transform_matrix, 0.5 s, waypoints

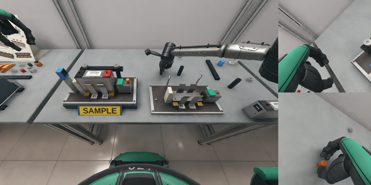R 644 -154 21, 0 -1 -100, 94 -35 0, 27, tips 15 27 124, 24 69 125, 6 69 124, -10 40 65, -21 39 59. L 494 437 274, 0 0 -100, -98 17 0, 36, tips 15 -21 124, 24 -72 125, 7 -72 126, -10 -40 66, -22 -39 59. Base. Head 0 45. Camera 135 0 437, 62 0 -79, 0 -100 0
right matrix: 0.345 0.938 -0.003 0.644 0.938 -0.345 -0.007 -0.154 -0.008 -0.001 -1.000 0.021; gripper: 0.027; thumb: 0.015 0.027 0.124; index: 0.024 0.069 0.125; middle: 0.006 0.069 0.124; ring: -0.010 0.040 0.065; little: -0.021 0.039 0.059
left matrix: -0.173 -0.985 -0.005 0.494 -0.985 0.173 0.003 0.437 -0.002 0.005 -1.000 0.274; gripper: 0.036; thumb: 0.015 -0.021 0.124; index: 0.024 -0.072 0.125; middle: 0.007 -0.072 0.126; ring: -0.010 -0.040 0.066; little: -0.022 -0.039 0.059
base: 0.000 0.000 0.000
head: 0.001 0.780

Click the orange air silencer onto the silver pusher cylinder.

right matrix: 0.345 0.938 -0.012 0.643 0.938 -0.345 0.001 -0.153 -0.003 -0.011 -1.000 0.023; gripper: 0.024; thumb: 0.015 0.028 0.124; index: 0.024 0.067 0.125; middle: 0.006 0.066 0.125; ring: -0.010 0.041 0.066
left matrix: -0.173 -0.985 -0.004 0.494 -0.985 0.173 0.003 0.437 -0.002 0.005 -1.000 0.274; gripper: 0.037; thumb: 0.016 -0.021 0.124; middle: 0.007 -0.073 0.126; little: -0.021 -0.039 0.059
